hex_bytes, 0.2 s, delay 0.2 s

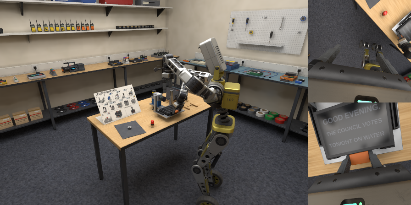R 201 806 1643, -24 93 28, 76 0 65, 50. L 91 437 1263, 0 100 0, 38 0 92, 110. Base. Camera 874, 0 39 92, 100 1 0

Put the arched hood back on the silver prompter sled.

80080080080080080066C800800800800800800000800800800
